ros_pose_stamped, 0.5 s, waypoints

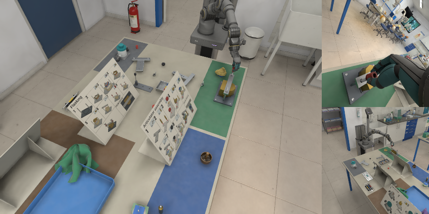R 592 325 158, 0 1 -100, 86 50 0, 13, tips 13 25 105, 17 51 105, 4 51 105. Base. Camera 1731 323 1032, -58 -26 -77, -40 91 -1
pose: {position: {x: 0.5916, y: 0.3246, z: 0.1577}, orientation: {x: -0.498, y: -0.867, z: -0.002, w: 0.004}}
gripper: {position: 0.0132}
thumb: {thumb_x: 0.0128, thumb_y: 0.0254, thumb_z: 0.1045}
index: {index_x: 0.0174, index_y: 0.0513, index_z: 0.1049}
middle: {middle_x: 0.0040, middle_y: 0.0510, middle_z: 0.1054}
base: {forward: 0.0000, left: 0.0000, turn_left: 0.000}

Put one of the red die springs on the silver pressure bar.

pose: {position: {x: 0.5914, y: 0.3245, z: 0.1374}, orientation: {x: -0.497, y: -0.867, z: -0.002, w: 0.004}}
gripper: {position: 0.0001}
thumb: {thumb_x: 0.0129, thumb_y: 0.0325, thumb_z: 0.1026}
index: {index_x: 0.0167, index_y: 0.0468, index_z: 0.1040}
middle: {middle_x: 0.0041, middle_y: 0.0487, middle_z: 0.1052}
